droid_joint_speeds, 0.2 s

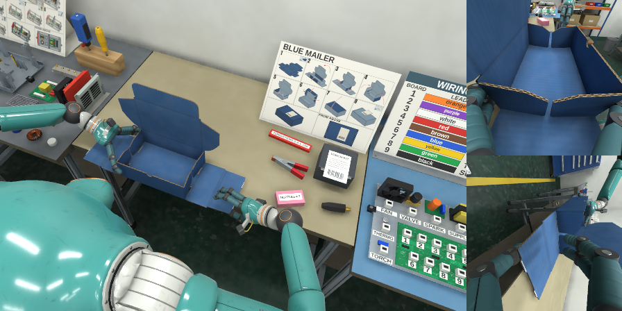R joints 12 63 -20 102 122 -54 -82, 381 -227 830, 17 86 -48, 10 47 88, 60, tips 0 -39 145, 12 38 147, -12 38 146. L joints 47 61 -57 91 136 -46 1, 446 125 835, 3 -88 -47, -100 -4 0, 126, tips 0 95 130, 12 -83 140, -12 -79 143. Torso joints 473. Base. Camera -74 -380 1734, 57 17 -80, 36 -93 5

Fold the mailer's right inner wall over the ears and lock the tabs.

[0.41, 0.22, -0.14, -0.05, 0.26, -0.23, 0.39, 0.52, 0.000, 0.000, 0.000, 0.000, 0.000, 0.000, 0.000, 0.000, 0.000, 0.01, 0.00, 0.00, -0.01, 0.00, 0.00, 0.00, 0.00, 0.000, 0.000, 0.000, 0.000, 0.000, 0.000, 0.000, 0.008, 0.005, -0.001, 0.000, 0.000, 0.00]
